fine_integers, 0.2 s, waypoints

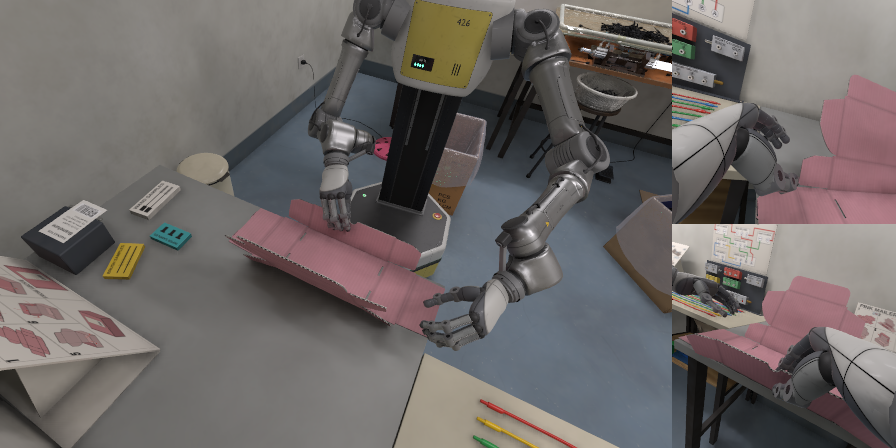R 683 -92 848, 35 38 -86, 93 0 38, 10, tips 16 38 134, 25 65 136, 6 63 135, -11 63 131. L 875 146 880, 17 -84 -52, -98 -7 -21, 48, tips 13 -19 134, 25 -83 135, 7 -83 136, -11 -83 131. Base. Camera 1254 47 1484, -65 -19 -74, -34 94 6
68256,-9247,84843,-20536,-22260,-8331,1001,1642,3770,13427,2461,6466,13591,610,6317,13518,-1090,6322,13113,87531,14640,88047,16355,-17066,11217,4802,1337,-1889,13409,2476,-8282,13527,668,-8341,13553,-1104,-8348,13143,0,0,0

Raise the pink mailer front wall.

68363,-9305,84846,-20539,-22261,-8339,109,1742,4170,13427,2461,5766,13491,610,5817,13518,-1090,5822,13113,87538,14631,88033,16355,-17064,11215,4730,1296,-1836,13402,2484,-8244,13527,669,-8267,13556,-1107,-8335,13141,-3,-2,4
